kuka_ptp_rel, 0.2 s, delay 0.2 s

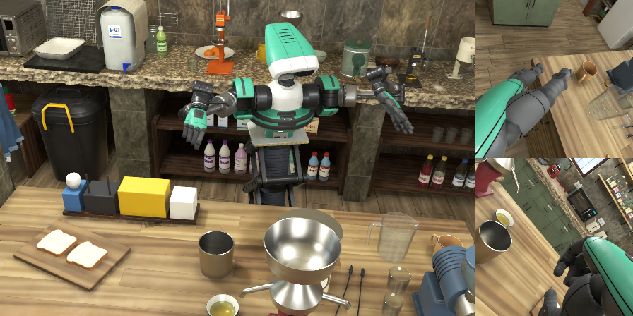R joints 95 55 -39 76 49 -87 4, 613 -467 338, 24 -25 -94, 96 -7 26, 11, tips 18 29 106, 18 65 108, 7 44 74, -10 40 66, -21 39 60. L joints 109 75 -60 120 75 -94 132, 500 287 334, 63 -50 -59, -38 -86 34, 48, tips 69 -87 87, 34 -144 97, 5 -157 98, -23 -148 94, -49 -123 83. Torso joints 233. Base. Camera 2040 -572 1209, -83 15 -54, 16 99 3

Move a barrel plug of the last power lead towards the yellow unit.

R: PTP_REL {A1 0.17, A2 -0.64, A3 -0.35, A4 -0.44, A5 -0.44, A6 0.04, A7 0.08}
R: GRIP(10.9)
L: PTP_REL {A1 -0.39, A2 0.08, A3 -0.26, A4 -0.65, A5 -0.18, A6 0.63, A7 -0.50}
SET_base({forward 9.6, left 7.5, turn_left 0.66})
